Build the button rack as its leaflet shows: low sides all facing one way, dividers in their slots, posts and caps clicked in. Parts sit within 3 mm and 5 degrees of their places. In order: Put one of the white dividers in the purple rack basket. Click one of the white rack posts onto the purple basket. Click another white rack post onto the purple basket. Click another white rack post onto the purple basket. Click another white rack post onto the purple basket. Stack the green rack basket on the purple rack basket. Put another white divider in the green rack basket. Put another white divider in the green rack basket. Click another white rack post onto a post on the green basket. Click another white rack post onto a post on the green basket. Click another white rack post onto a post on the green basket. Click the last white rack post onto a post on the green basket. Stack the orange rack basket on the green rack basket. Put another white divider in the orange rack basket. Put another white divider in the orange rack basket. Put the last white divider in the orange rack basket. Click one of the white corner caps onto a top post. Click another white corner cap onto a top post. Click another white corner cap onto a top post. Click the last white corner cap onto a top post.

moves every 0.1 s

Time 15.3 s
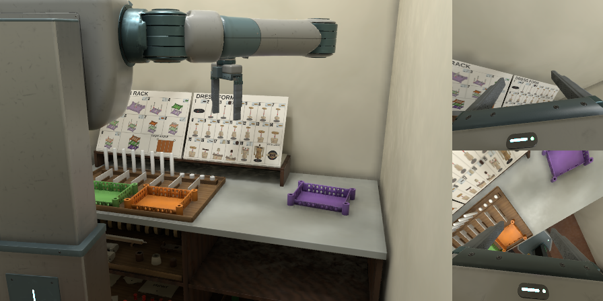C517 R502576602499600500553500415128e563509543 L445522676556544570577440477128e327518614

hold
hold
R498500500
hold
B500499500
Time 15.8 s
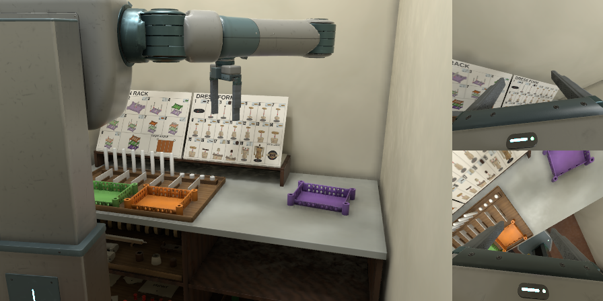C517 R501577602499600499553500415128e563509544 L445522675556544570576440476128e327518614

B498491504
B494477511
B491463519
B488452524
